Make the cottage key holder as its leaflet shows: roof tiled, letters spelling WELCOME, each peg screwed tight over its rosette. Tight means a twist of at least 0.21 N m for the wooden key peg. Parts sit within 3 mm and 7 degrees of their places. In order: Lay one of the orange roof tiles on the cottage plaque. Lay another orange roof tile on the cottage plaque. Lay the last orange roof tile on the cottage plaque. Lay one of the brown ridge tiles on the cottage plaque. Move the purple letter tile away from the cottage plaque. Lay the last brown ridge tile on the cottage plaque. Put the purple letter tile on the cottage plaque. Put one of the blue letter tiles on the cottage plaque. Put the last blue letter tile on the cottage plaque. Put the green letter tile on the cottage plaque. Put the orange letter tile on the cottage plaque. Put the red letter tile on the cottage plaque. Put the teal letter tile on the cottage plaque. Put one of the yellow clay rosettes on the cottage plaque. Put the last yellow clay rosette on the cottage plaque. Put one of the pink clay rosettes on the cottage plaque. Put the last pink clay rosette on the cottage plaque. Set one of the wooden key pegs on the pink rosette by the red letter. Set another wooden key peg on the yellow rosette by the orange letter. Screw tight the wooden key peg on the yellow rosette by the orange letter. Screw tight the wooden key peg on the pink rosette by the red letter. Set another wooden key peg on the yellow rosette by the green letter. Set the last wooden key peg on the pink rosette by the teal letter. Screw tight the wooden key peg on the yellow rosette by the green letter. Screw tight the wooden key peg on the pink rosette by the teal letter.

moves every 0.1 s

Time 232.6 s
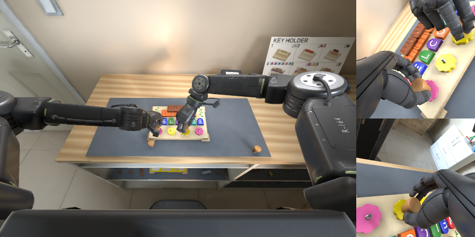C554 R512625330500600500436500423029t512519604i520560605m505561605r492532553l482533549e582556308 L480625331500600498469498405024t519478604i520443604m506441605r491464547l482465543e400557295 E500554

R499498499500473500500r500501501 L500498499502472500500
Li500503499
Rr500501501 Lt501498499
hold
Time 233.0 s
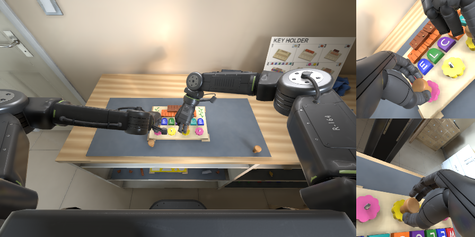C554 R512625330500600500449500414029t513518604i520560605m505561605r492533554l482533550e577556310 L480625331500600500485500401024t519478604i520443604m506441604r491464547l482465543e404559298 E500554

Rr500500501 Lt500499500
Rt500504500i500494500m500495500r500500501 Lt493498501i500497501m500504501r500502508l501503508
R500500499500501500500t500510500m500490500 L500500499500501500500t493503501
R500500499500502500500t500504500i500494500m500495500 L500500499500502500500i500497501m500504500
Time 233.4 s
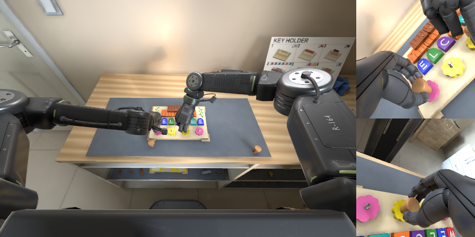C554 R512625330500600500449500414023t513521605i520556606m505556605r492533555l482533550e577556310 L480625331500600500484500401024t515479605i520441605m506443606r492466553l482468548e404559298 E500554

Rt499500500i500498500m501500500 Lt499495499i500501500m500502499
Rt501512496i499493498m500495497r500500499l500500499 Lt501484496i499506499m499506497r500500499l500499499
R501500499t502526491i498487496m500488495r500500498l500500498 Lt502475492i499511498m499510496r500500497l501500498
R501500499500505500500t504535484i497483493m499483492r500500497l501500498e503497499 L501499499501505500500t501481494i499508498m499509497l501500498
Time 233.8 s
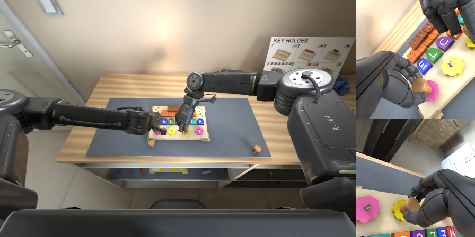C554 R512625331500600500447500415019t512522604i521554605m505555605r492533554l482533549e577556310 L480625331500600500483499402020t513476604i520443605m505444605r492466553l483467549e403559298 E500554

R500499499500514500500i497483493m499484493l501500498e510496497 L501499499501514500500t502479493i499509498m500510496r500500498l501500498
R500499499500524500500i497483493m499483492r500500498l501500498 L501499499500524500500t502477491i499510497m500511495r500500498l500500498
R500499499500529500500r500500498l500500498 L500499499500529500500t502476490m500511495r500500498l500500498e487485491
R500500499500531500500t505534484r500500498l500500498 L500499499500532500500r500500498l500500498
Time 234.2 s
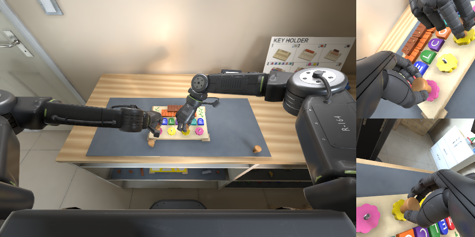C554 R512625331501600500428500431018t512523604i521553605m506555605r492533551l482533546e582554309 L480625331499600500459500409019t516476604i520443605m504445604r492466551l482467546e400557295 E500554

R500500499500532500500 L501499499500532500500t499473489i498512496m500512495r500500498l500500498
R501500499500532500500r500500498l500500498e520491492 L502499499500532500500t498471487i498515495m500513494r500500498
R501500499500532501500 L502500498499532500500t498470486i498516495m500514494r500499498l500499498
R501499499500529501500 L502500498499529500500
